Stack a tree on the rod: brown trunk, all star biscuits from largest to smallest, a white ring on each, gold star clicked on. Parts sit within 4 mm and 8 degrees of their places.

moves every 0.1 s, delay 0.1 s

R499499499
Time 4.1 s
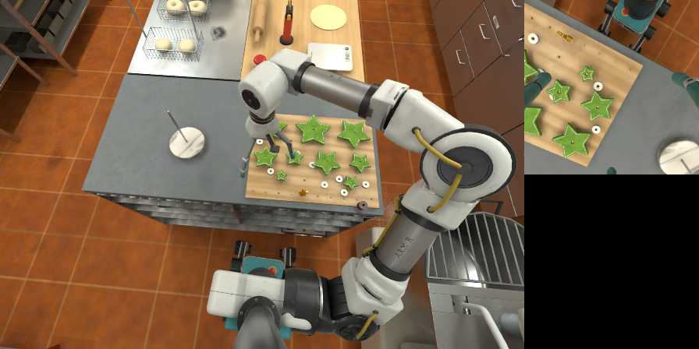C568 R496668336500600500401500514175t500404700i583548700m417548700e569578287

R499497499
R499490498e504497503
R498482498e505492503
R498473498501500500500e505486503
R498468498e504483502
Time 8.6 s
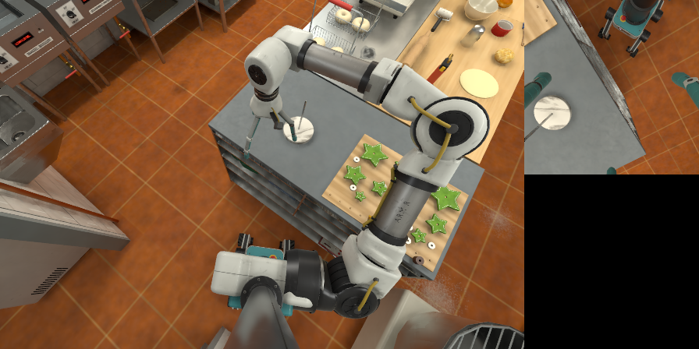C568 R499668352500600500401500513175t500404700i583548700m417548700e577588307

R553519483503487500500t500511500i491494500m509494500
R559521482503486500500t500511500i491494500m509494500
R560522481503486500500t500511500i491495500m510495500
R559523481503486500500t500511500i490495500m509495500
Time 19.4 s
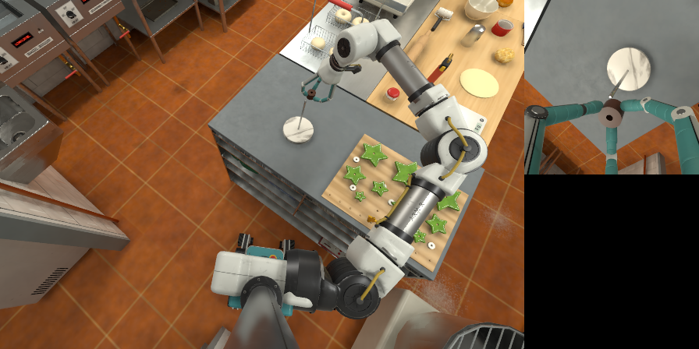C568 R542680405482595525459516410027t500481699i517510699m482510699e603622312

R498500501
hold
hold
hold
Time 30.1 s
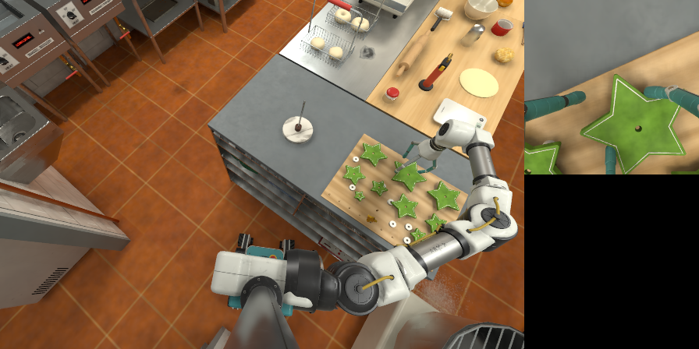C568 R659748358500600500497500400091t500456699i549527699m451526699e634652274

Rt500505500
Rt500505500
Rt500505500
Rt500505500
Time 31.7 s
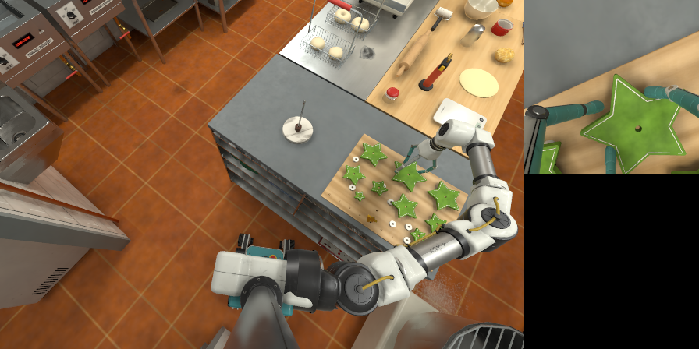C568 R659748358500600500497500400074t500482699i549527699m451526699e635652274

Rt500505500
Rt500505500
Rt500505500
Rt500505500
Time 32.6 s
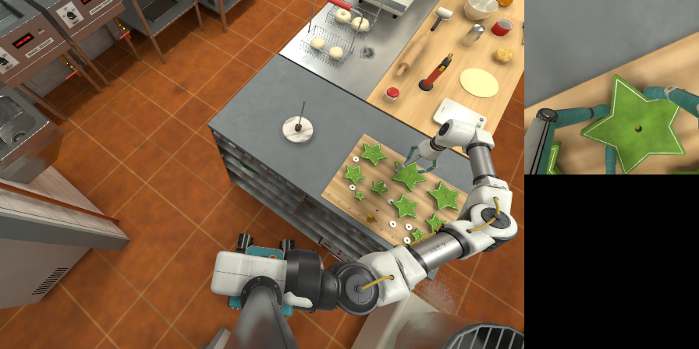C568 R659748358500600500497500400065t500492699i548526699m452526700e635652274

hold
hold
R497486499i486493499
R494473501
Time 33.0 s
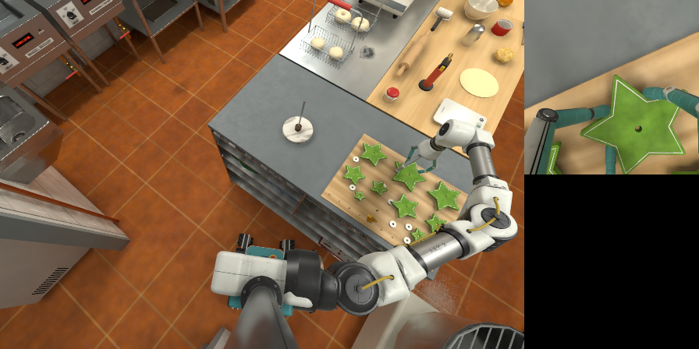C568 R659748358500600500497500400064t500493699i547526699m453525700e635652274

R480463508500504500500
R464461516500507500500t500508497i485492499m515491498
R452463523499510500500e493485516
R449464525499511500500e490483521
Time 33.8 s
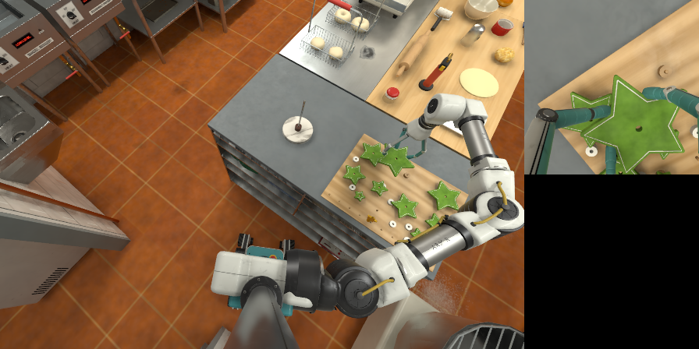C568 R635725371500600499478499402063t500493698i547526699m453526699e630641283

R448464525500511500500
R448465524499511501500
R448465525499512501500
R448465525499512501500
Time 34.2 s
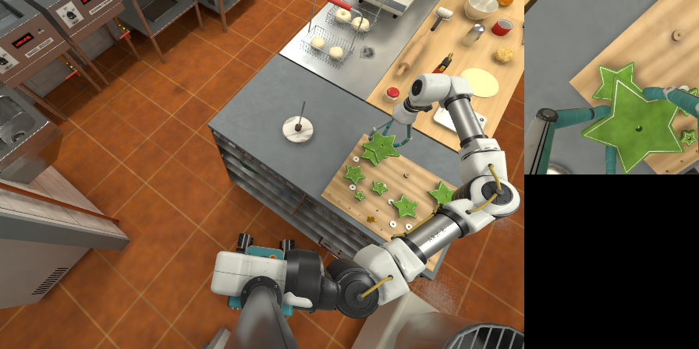C568 R617713380500600499465499406063t500493698i547526699m453526699e624636292

R448465524500512500500t500507498m514492499
R448464524500511500500
R448464524500511500500e469482531
R448466525500511500500
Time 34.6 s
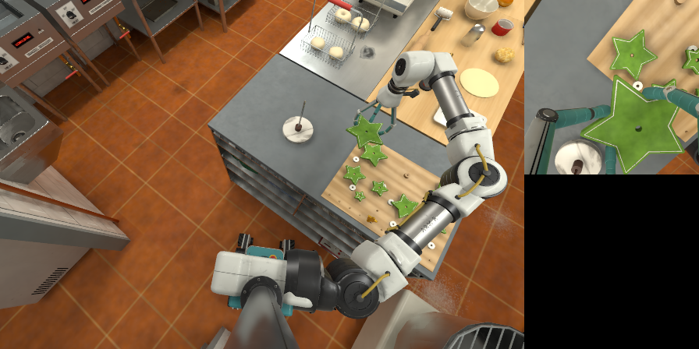C568 R602702388499600499453499411064t500493699i547526699m453525699e618632300

R447469525500511500500
R446472526500509500500
R443479527500507500500
R442486528500505500500
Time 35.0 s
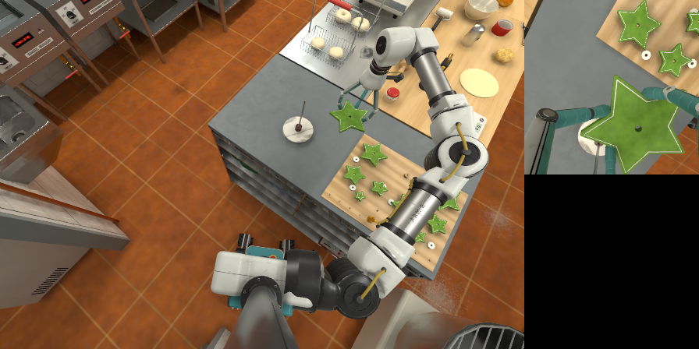C568 R584692397499600499442498418064t500492699i547526699m453525699e606626311

R441493528
R440497528
R440499528
R442501527
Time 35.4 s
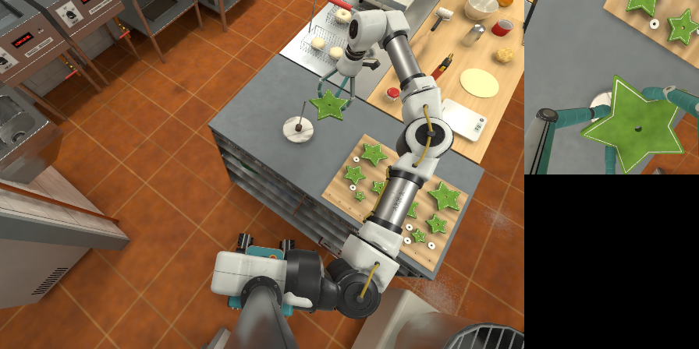C568 R565689407499600498439498421064t500492699i547526699m453525699e589625322

R453507522
R466512515
R482511507
hold
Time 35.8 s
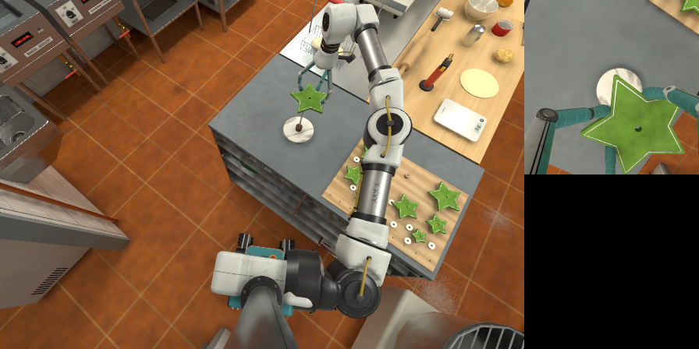C569 R548692416499600498439498421064t500492699i547526699m453525699e571630330

R498500500
hold
hold
hold
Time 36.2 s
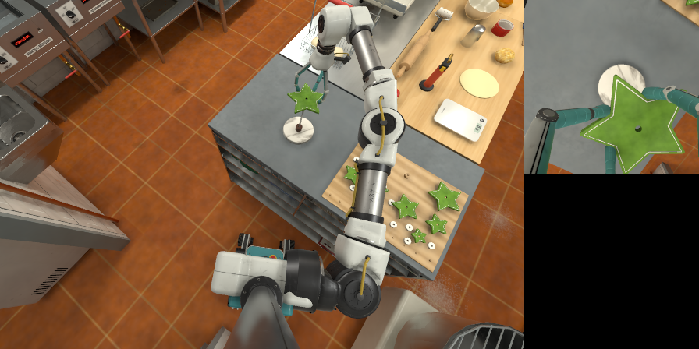C568 R547693417499600499439498421064t500492699i547526699m453525699e570630331

R499502498t500507498i486492499
R500505499499500501500
R500508499
R499509499
hold
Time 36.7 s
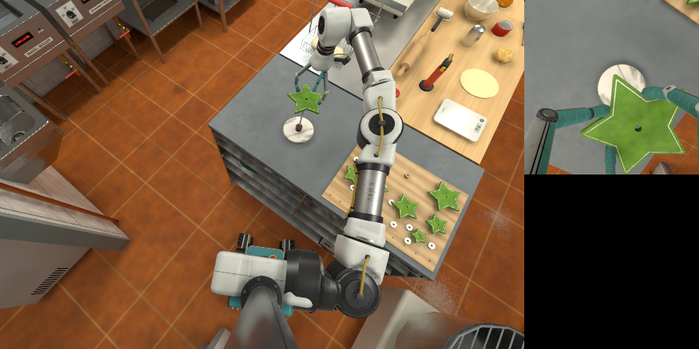C568 R547695417498600498439497421064t500492699i547525699m453525699e569631331

hold
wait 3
R499499498
R499499497
hold
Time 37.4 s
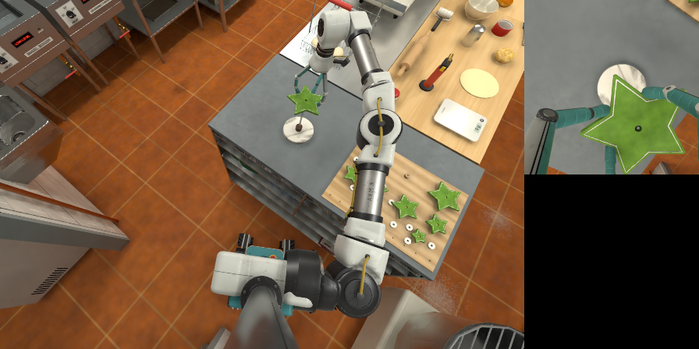C568 R547696417498600498439497421064t500492699i547525699m453525699e570632331

Rm514491498
hold
hold
R499513498499500500500
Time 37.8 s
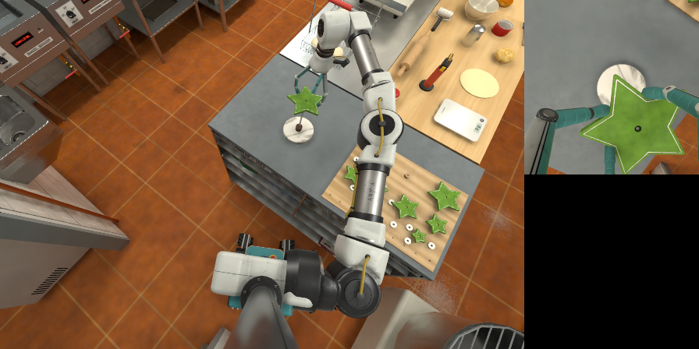C568 R547696417498600498439497421064t500492699i547525699m453524699e570632331

R499528498t500508497i487492499m514493499
R499546499
R499556499499500501500
R499562499499500501500
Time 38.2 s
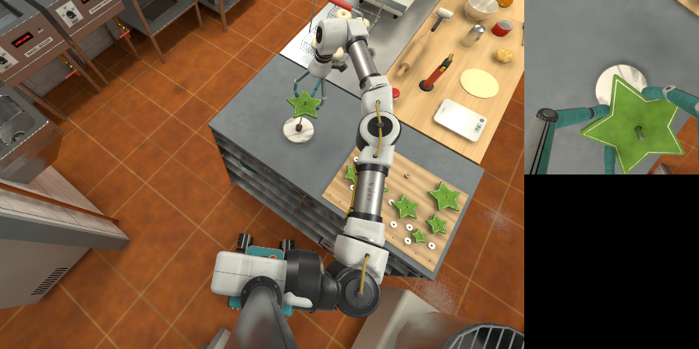C568 R547705417498600497439496421064t500492699i547525699m453524699e571636332

R499563499499500501500
R499563499
R499560498
R499549498500500500500
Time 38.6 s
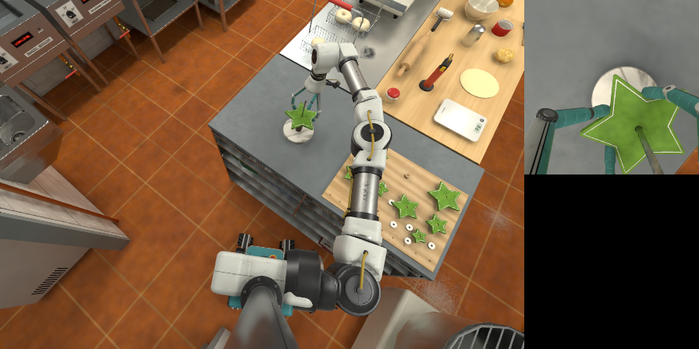C569 R547730417497600495439494421064t500492699i547525699m453524699e571651333

R499535498t500506498i490494499m510494499
R499519498t500502500i497498500m504498500
R499508498t500499500i501500500m500501500
Rt500499500i501501500m499501500
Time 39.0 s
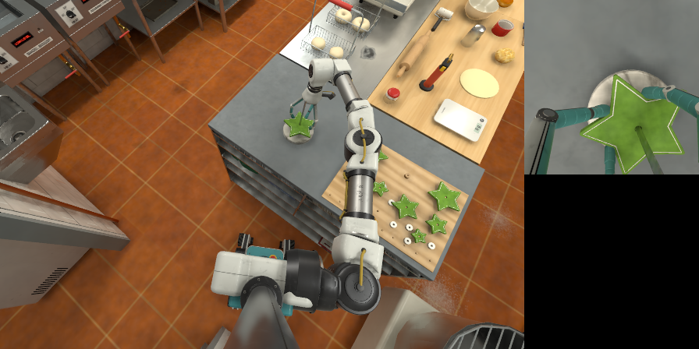C569 R547742416497600495439494421065t500491700i548525699m452525699e569656333

Rt500498500i501501500m499501500
Rt500497500i502501500m499501500
Rt500493500i504503500m496503500
Rt500482500i508506500m492507500
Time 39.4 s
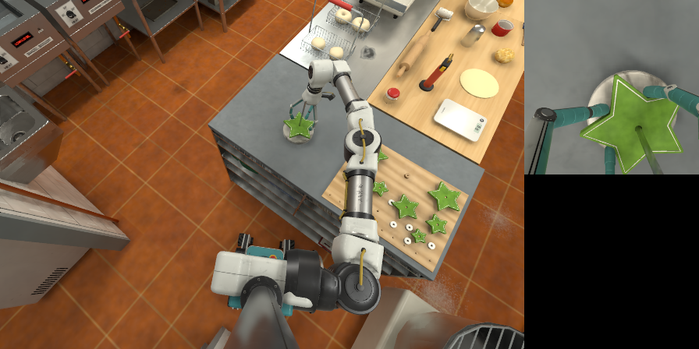C568 R547742417497600495439494421071t500488699i550526699m450526699e569656333

Rt500473500i511509500m489509500
Rt500468500i513509500m487509500
Rt500470500i514509500m486508500
Rt500477500i513508500m487508500
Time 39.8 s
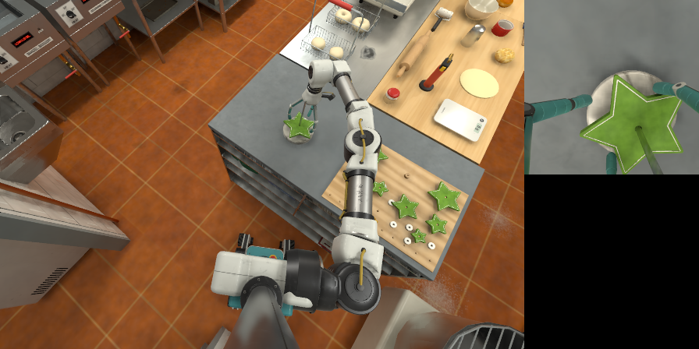C568 R547742417497600495439494421119t500452700i565537700m435537700e569656333

Ri507504500m493504500
Ri501501500m499501500
Ri498499500m503499500
Ri497498500m504498500
Ri496498500m504498500
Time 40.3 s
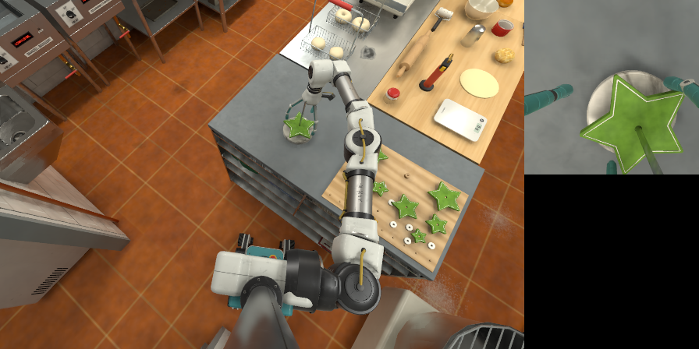C568 R547742417497600495439494421139t500435700i571541700m430541700e569656333

Ri496498500m503498500
Ri497498500m503498500
Ri497498500m503498500
Ri496498500m504498500
Ri496498500m504498500
Ri496498500m504498500
Ri496498500m504498500
Ri496498500m504498500
Ri496498500m504497500
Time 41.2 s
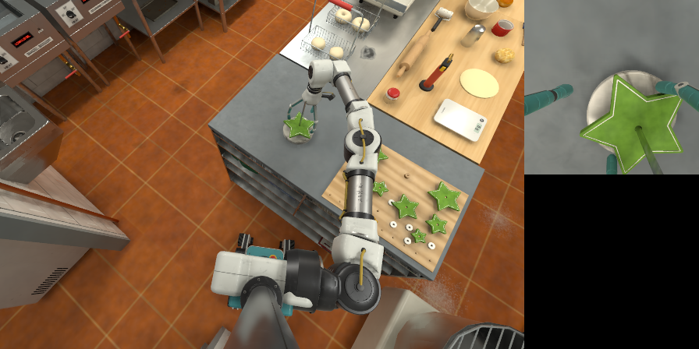C568 R547742417497600495439494421123t500435700i560535700m440535699e569656333

Ri496498500m504497500
Ri497498500
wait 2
R501491500
R506484502
R523480503
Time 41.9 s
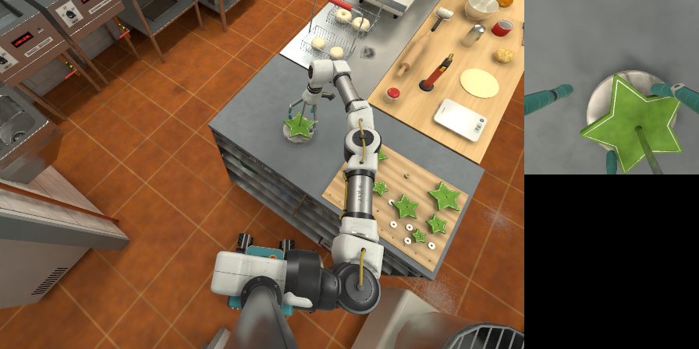C568 R547742417497600495439494421118t500435700i557533700m443533699e569656333

R541483502
R556488499
R560491493500499500500t500502500i498499500m503499500
R552494481500498500500t500508500i493496500m507496500
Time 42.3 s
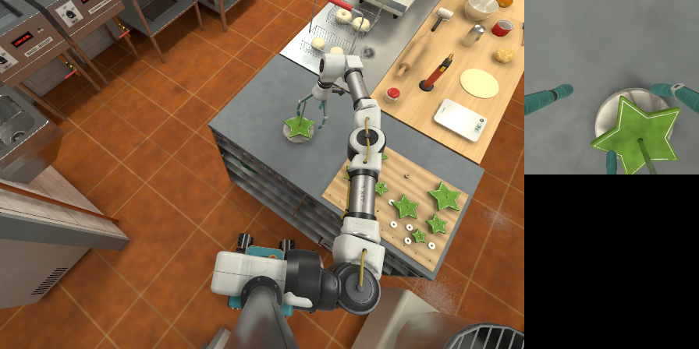C569 R562736418497600495439494421118t500435700i557533700m443533699e575654332

R541496467501496499500t500511500i490494500m511494500e562485476
R532497455501495499500t500511500i490494500m511494500e569481467
R528498446501494500500t500511500i490494500m510494500
R527498441500494500500t500512500i490494500m510494500
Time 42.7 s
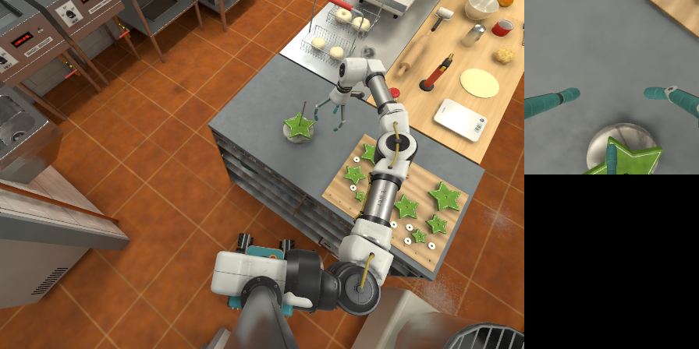C569 R575735409498600496442495419094t500447700i547527700m454527699e592649324

R527499439500493500500t500512500i490494500m510494500
R527499439500493500500t500512500i490494500m510494500
R527499439500493501500t500512500i490494500m510494500
R527499439500494500500t500513500i489494500m510494500
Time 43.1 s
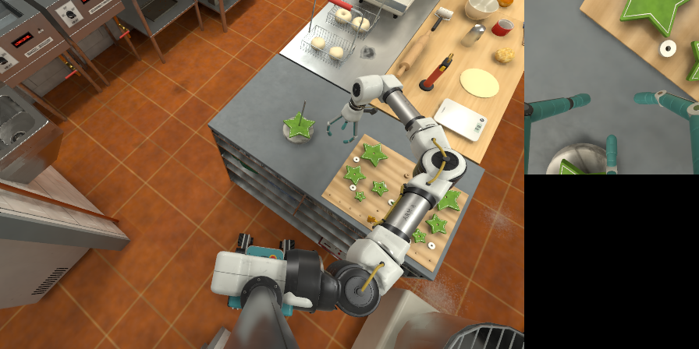C568 R586735387499600497450497414059t500465700i532519700m469518699e617644303

R527498440500494500500t500506500i490495500m504497500
R527499440499493500500t500504500i495497500m504498500
R528499440499493500500t500503499i498499499m503498499e531499444
R528499440499493500500t500508498i494496498m509495498
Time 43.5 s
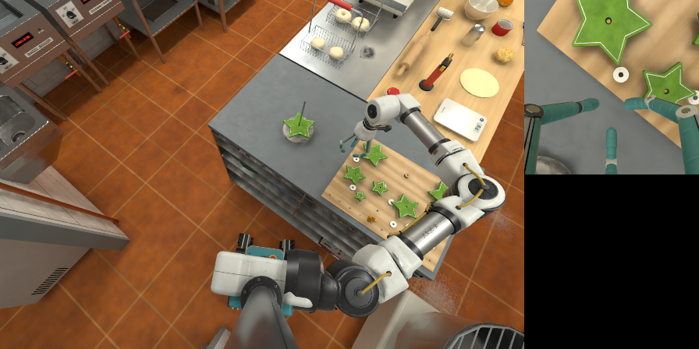C568 R595735369499600498456498410040t500474700i522513700m476514699e628643289

R527499439500493500500t500501500i499499500m501500500
R527499439500493500500t500497501m499501501
R528499439500493500500
R528499440500494499500
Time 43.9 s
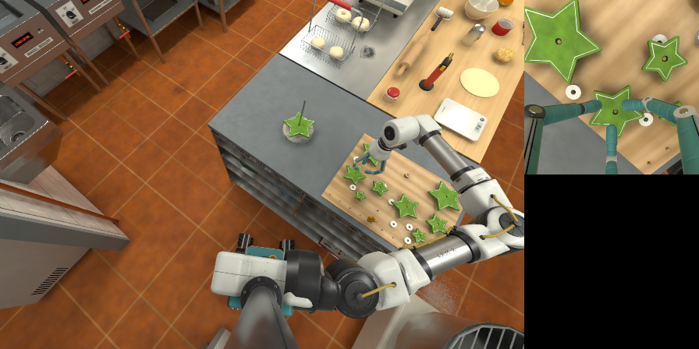C568 R605734348499600499463498407034t500477699i520511699m480512699e637644268

R527499440500494499500
R527499440500493499500
R528499440500493500500
R528499440500493500500
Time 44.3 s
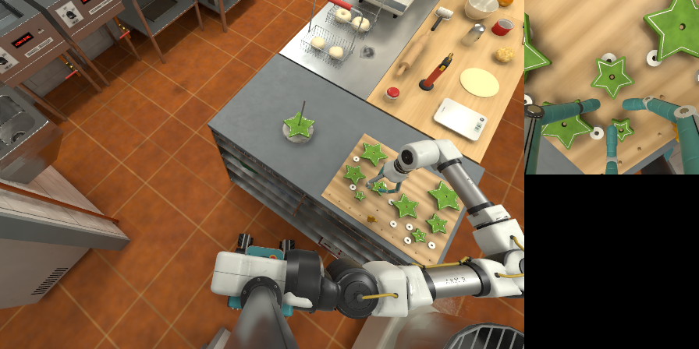C568 R616735325500600500472499404035t500476700i520512699m479512699e641651238

R528499440500494500500
R527501440499494499500
R527502441500494499500e482518436
R523509449500494499500e481518445
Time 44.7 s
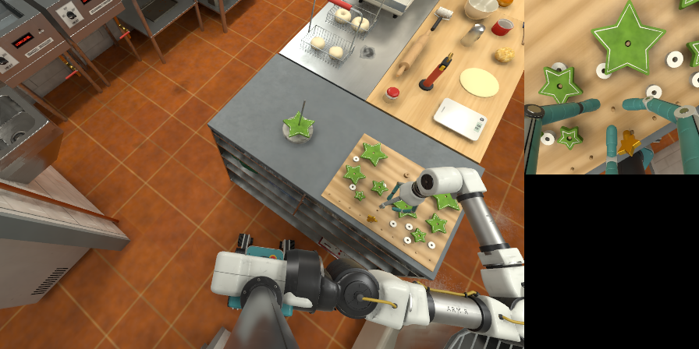C568 R626735305500600500479500402035t500476700i520512699m479512699e637657214

R516517463
R509519478499497500500
R504513490
hold
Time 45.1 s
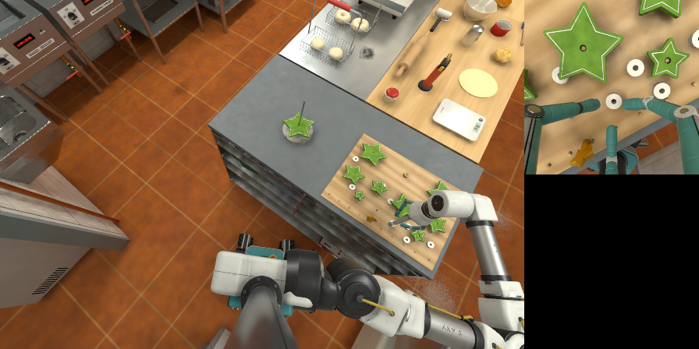C568 R632742294500600500484500401035t500476700i520512699m479512699e633662205

hold
hold
hold
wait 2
R498498501
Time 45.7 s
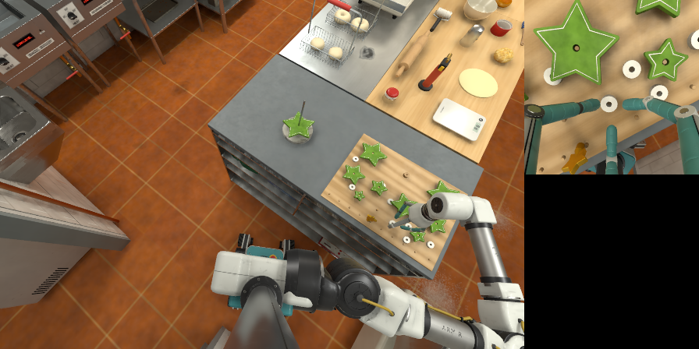C568 R632742293500600500485500401035t500476700i520512699m479512699e633662204

hold
R499499501
R499499501
R499499500
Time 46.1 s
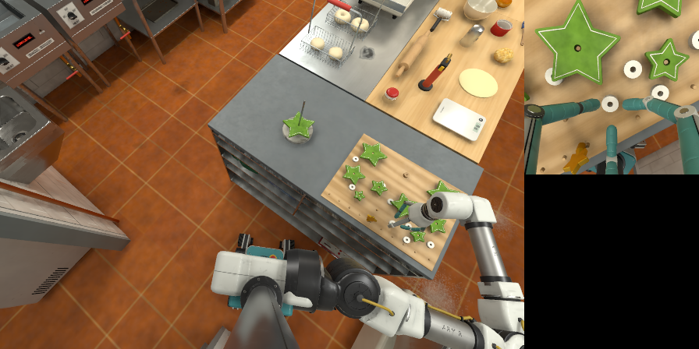C568 R632742294500600500485500401035t500476700i520512699m479512699e633662205

hold
hold
R499504500
R499509500
R499513501
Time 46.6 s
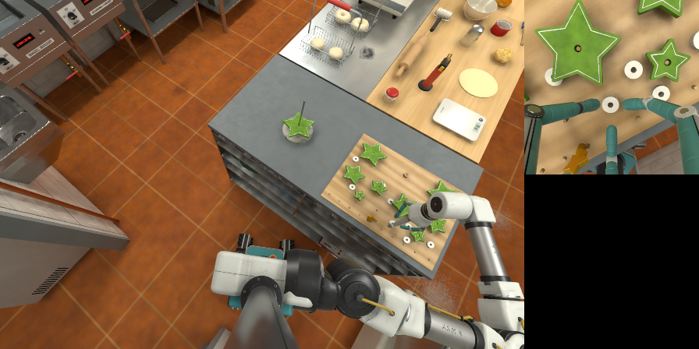C568 R632743294500600500485500401035t500476700i520512699m479512699e633661205

R499514501501500499500
R499514500
R499513500
R499509499
